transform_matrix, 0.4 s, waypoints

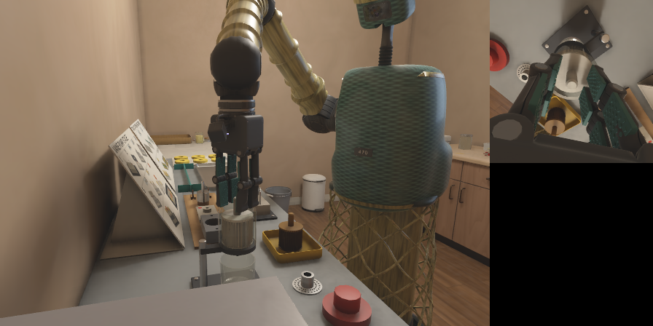R 837 -1 189, 0 0 -100, 0 -100 0, 34. Base. Camera 1239 356 365, -75 -63 -21, -64 77 0
matrix: 1.000 -0.003 0.001 0.837 -0.003 -1.000 -0.002 -0.001 0.001 0.002 -1.000 0.189; gripper: 0.034
base: 0.000 0.000 0.000

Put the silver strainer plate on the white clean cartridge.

matrix: 1.000 -0.003 0.002 0.826 -0.003 -1.000 -0.001 0.010 0.002 0.001 -1.000 0.227; gripper: 0.058
